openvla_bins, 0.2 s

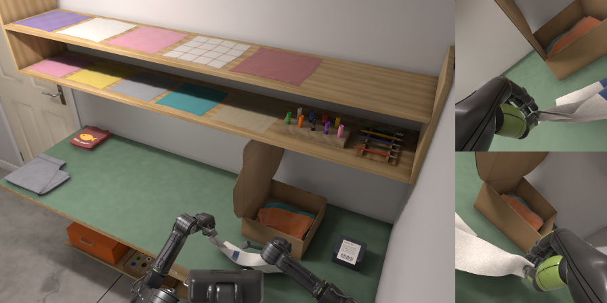R 187 411 1507, 8 73 68, 35 -66 67, 2, tips 16 42 122, 21 59 125, 4 59 125, -13 54 122, -28 57 109. L -77 343 1618, 9 72 69, -42 66 -63, 0, tips 16 -44 122, 21 -60 125, 4 -58 125, -13 -54 122, -28 -56 109. Base. Camera 1384, 0 -82 -58

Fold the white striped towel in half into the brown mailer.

128 115 120 133 131 127 0 128 128 128 128 128 128 128 128 128 128 128 128 128 128 128 125 113 121 133 130 128 0 128 128 128 128 128 128 128 128 128 128 128 128 128 128 128 128 128 128
